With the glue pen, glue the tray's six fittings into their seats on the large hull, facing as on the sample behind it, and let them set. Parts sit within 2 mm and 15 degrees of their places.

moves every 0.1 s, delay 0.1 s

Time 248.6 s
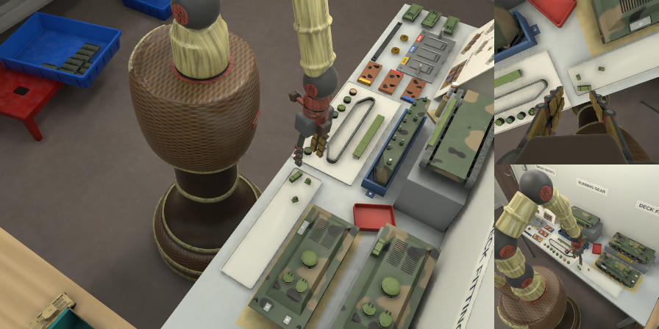C554 R541749437500600500422501437056e512582459

R483527500500497500500
R492518500
R496510501
R499504501
R499502501
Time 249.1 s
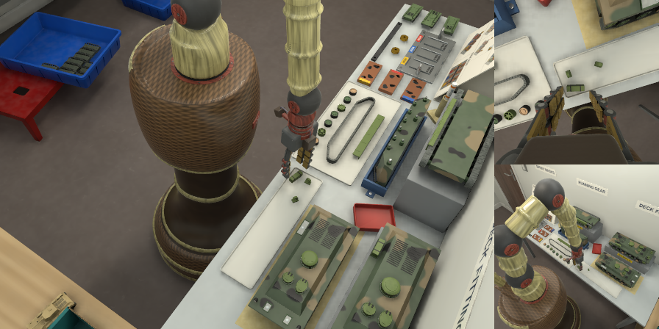C554 R536759437500600501424501435056e516589453

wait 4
R499499500
hold
R499499500
R499499500
hold
Re506501498
hold
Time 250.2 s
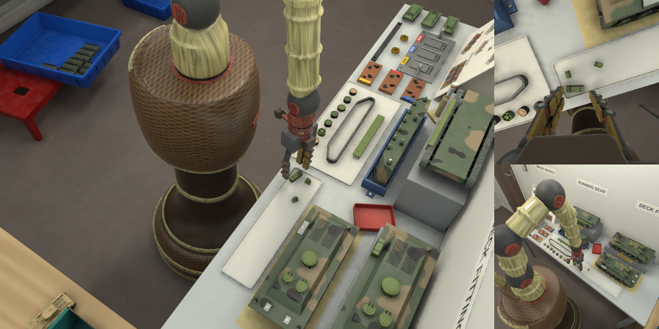C554 R536760436500600500424501435056e516589453

hold
hold
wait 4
R500502502
R501506503
R501508502
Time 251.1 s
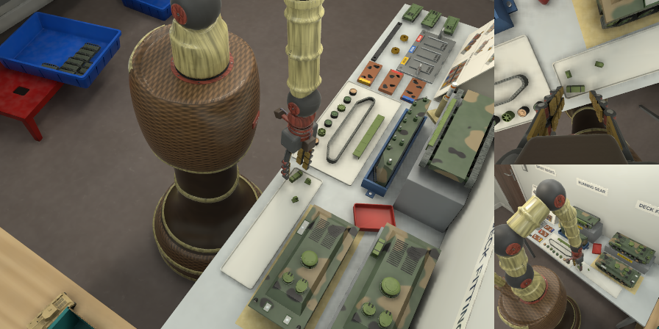C554 R536762437500600500424500435056e518591452

R500509501
R499507501
R499504501
hold
R499499500
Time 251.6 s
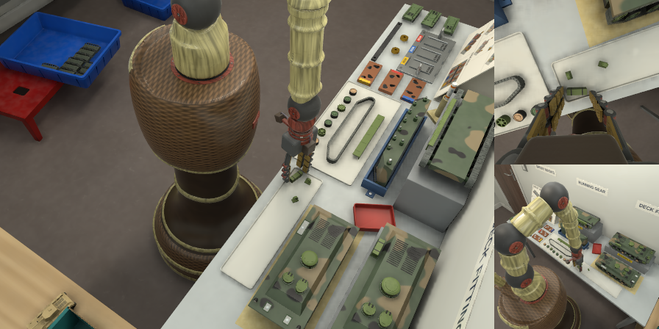C554 R537765437500600500424500435056e520594451

hold
hold
R499498501500500500486
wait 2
R499499500
hold
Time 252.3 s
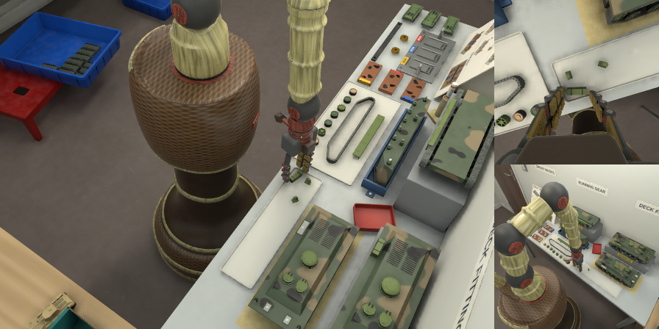C554 R537765437500600500424500435051e520594451

hold
R499498500
R499492500
R499483500
R495470495500499500500
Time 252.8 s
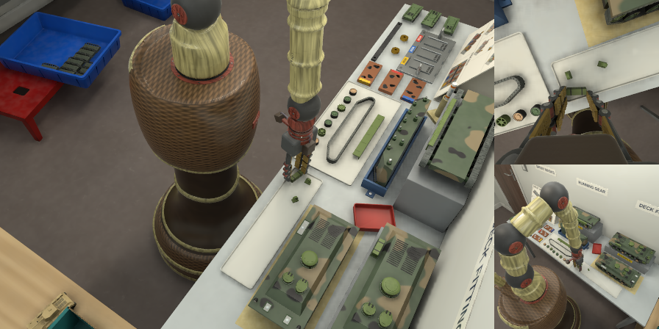C554 R537763437500600500424500435044e518591452

R491461489500498500500
R486460477500496500500
R483466466500494501500
R484476457500493501500
R488484451500492501500
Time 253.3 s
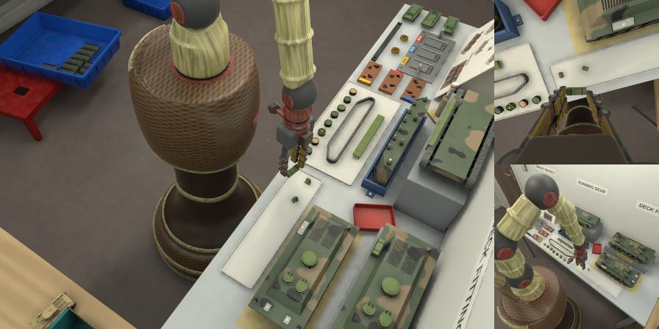C554 R530744425501600500429501429044e503579453

R494491448500492501500
R501496447499493501500
R508501448499493500500
R513504453499493500500
R515505463499493500500
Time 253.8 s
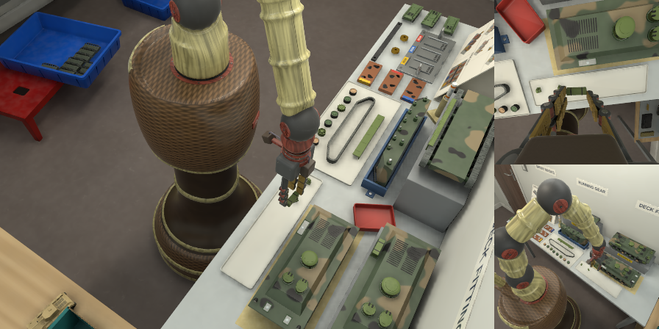C554 R531742397501600501440501420044e502584440

R514505475499494500500
R509504487
R504504495499498500500
R501503499499499500500
R500502500
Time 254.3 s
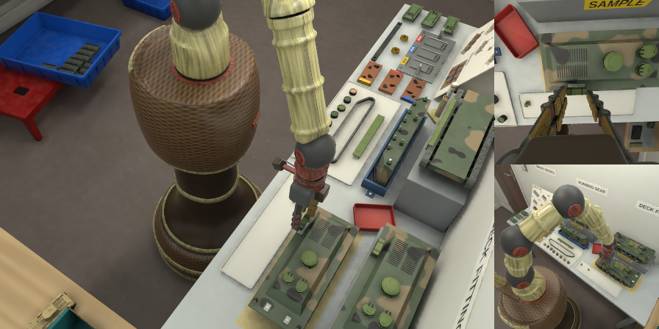C554 R536746387500600501446501416044e506589435

hold
hold
hold
R499498502
hold
hold
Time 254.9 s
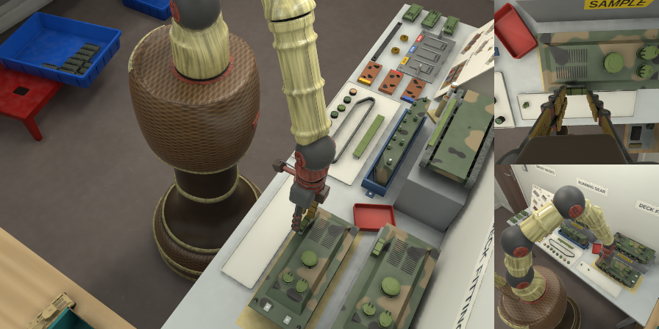C554 R536746387500600501446501416044e506589435

hold
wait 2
R500503501
R500507501
R500507502
R500504501
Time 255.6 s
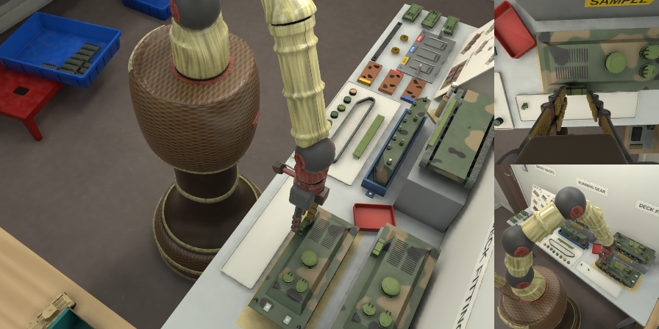C554 R537749387500600501446501416044e507591433

R499503502
R499502502
hold
hold
R499497501
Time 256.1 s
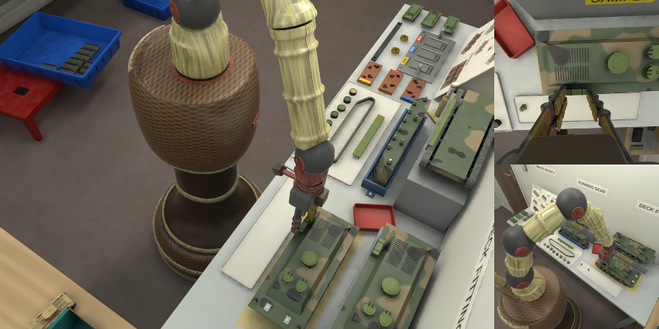C554 R537750387500600501446501416044e507592433

R499493501
R499488501
R499485502
R499490502
hold
